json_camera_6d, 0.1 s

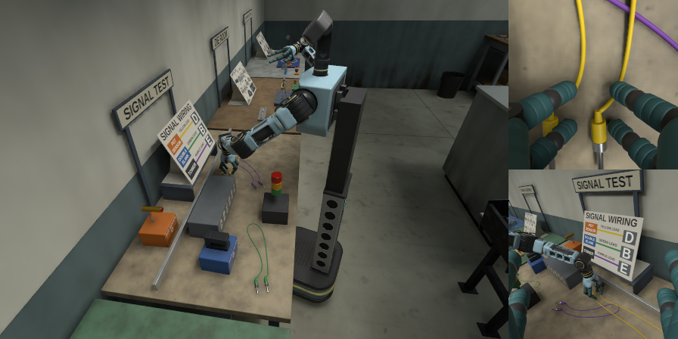R 137 -652 1622, -73 54 -43, -62 -26 74, 112, tips 19 -66 131, 19 66 131, -19 66 131, -19 -66 131. L -144 3 1626, 4 73 68, 99 7 -13, 25, tips 19 21 131, 19 -21 131, -19 -22 131, -19 21 131. Base. Camera 973, -3 -81 -59
{"right": {"position": [0.137, -0.652, 1.622], "rotation": [-0.286, -0.804, -0.521, -0.624, -0.256, 0.738], "gripper": 0.112, "thumb": [0.019, -0.066, 0.131], "index": [0.019, 0.066, 0.131], "middle": [-0.019, 0.066, 0.131], "ring": [-0.019, -0.066, 0.131]}, "left": {"position": [-0.144, 0.003, 1.626], "rotation": [0.144, -0.678, 0.721, 0.989, 0.069, -0.133], "gripper": 0.025, "thumb": [0.019, 0.021, 0.131], "index": [0.019, -0.021, 0.131], "middle": [-0.019, -0.022, 0.131], "ring": [-0.019, 0.021, 0.131]}, "base": [0.000, 0.000, 0.000]}

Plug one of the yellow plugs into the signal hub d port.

{"right": {"position": [0.137, -0.652, 1.621], "rotation": [-0.286, -0.804, -0.522, -0.624, -0.257, 0.738], "gripper": 0.112, "thumb": [0.019, -0.066, 0.131], "index": [0.019, 0.066, 0.131], "middle": [-0.019, 0.066, 0.131], "ring": [-0.019, -0.066, 0.131]}, "left": {"position": [-0.141, 0.006, 1.625], "rotation": [0.118, -0.679, 0.725, 0.992, 0.053, -0.113], "gripper": 0.026, "thumb": [0.019, 0.021, 0.131], "index": [0.019, -0.021, 0.131], "middle": [-0.019, -0.021, 0.131], "ring": [-0.019, 0.021, 0.131]}, "base": [0.000, 0.000, -0.001]}
